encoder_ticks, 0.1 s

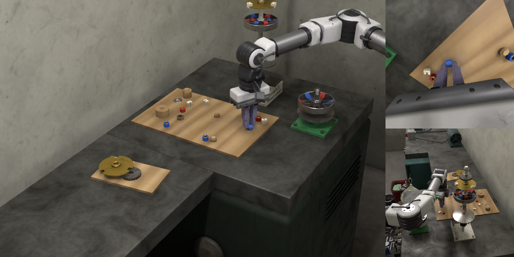R joints 50 93 -91 100 -88 89 -83, 759 -1 891, 1 0 -100, 73 69 0, 13. Torso joints 621. Base. Camera 464 1569 1856, 25 -82 -52, -96 -27 -3
2617,3107,1016,3185,1052,3057,1099,13,621,0,0,2048

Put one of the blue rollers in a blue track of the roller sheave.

2637,3124,1035,3207,1072,3070,1101,11,621,0,0,2048
